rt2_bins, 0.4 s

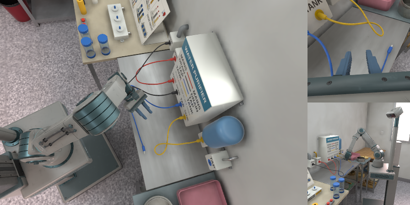R 512 -79 157, 27 -78 -57, -95 -32 -2, 31. Base. Camera 336 -258 1033, 26 23 -94, 84 -53 10

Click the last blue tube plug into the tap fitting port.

0 81 75 93 129 129 86 184 128 128 128
